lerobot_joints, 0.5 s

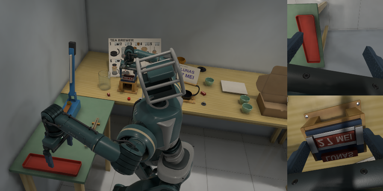R joints 86 81 -74 100 -88 102 -86, 401 -457 877, 0 1 -100, 97 25 1, 97. L joints 22 134 -5 104 135 -99 6, 284 435 1075, 0 0 -100, 0 100 0, 110. Torso joints 244. Base. Camera -219 932 1897, 26 -74 -61, -92 -38 7
{"right_j1.pos": 86.1, "right_j2.pos": 81.2, "right_j3.pos": -73.6, "right_j4.pos": 99.7, "right_j5.pos": -88.2, "right_j6.pos": 102.1, "right_j7.pos": -85.7, "right_grip.pos": 88, "left_j1.pos": 21.6, "left_j2.pos": 133.8, "left_j3.pos": -4.9, "left_j4.pos": 103.5, "left_j5.pos": 134.9, "left_j6.pos": -98.7, "left_j7.pos": 6.4, "left_grip.pos": 100, "t1.pos": 243.5, "forward.pos": 0.0, "left.pos": 0.0, "turn_left.pos": 0.0}

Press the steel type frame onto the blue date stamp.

{"right_j1.pos": 85.2, "right_j2.pos": 81.4, "right_j3.pos": -74.0, "right_j4.pos": 99.8, "right_j5.pos": -88.5, "right_j6.pos": 100.8, "right_j7.pos": -86.4, "right_grip.pos": 75, "left_j1.pos": 21.5, "left_j2.pos": 133.8, "left_j3.pos": -4.8, "left_j4.pos": 103.5, "left_j5.pos": 134.9, "left_j6.pos": -98.7, "left_j7.pos": 6.4, "left_grip.pos": 100, "t1.pos": 243.5, "forward.pos": 0.2, "left.pos": -0.1, "turn_left.pos": 0.0}
